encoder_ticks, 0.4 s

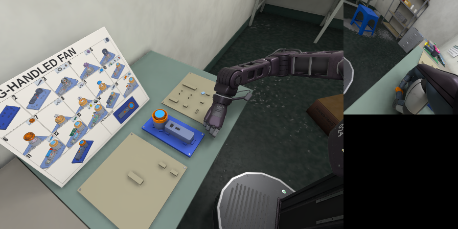R joints 41 43 -54 114 80 -67 -35, 393 -48 -9, 0 5 -100, 1 100 5, 1, tips 15 28 90, 16 47 91, 6 37 57, -8 33 51, -18 33 46. Torso joints 598. Base. Camera 380 333 561, 27 -55 -79, -91 -42 -2
2509,2537,1431,3342,2957,1284,1646,1,15,28,90,16,47,91,6,37,57,-8,33,51,-18,33,46,598,0,0,2048

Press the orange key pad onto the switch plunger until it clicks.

2521,2542,1438,3349,2968,1274,1656,0,15,31,89,16,44,90,6,37,56,-8,33,51,-18,33,45,598,0,0,2048
